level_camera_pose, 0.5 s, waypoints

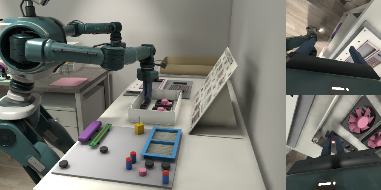R 15 410 1225, 0 100 0, 60 1 -80, 16. L -159 329 1576, 0 100 -1, 100 0 10, 110. Base. Camera 462, -1 32 95, 100 2 0
R504602556500600500560501420016 L460582644500600499600500510110 B500500500

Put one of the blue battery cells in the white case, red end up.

R504604556500600500560500420000
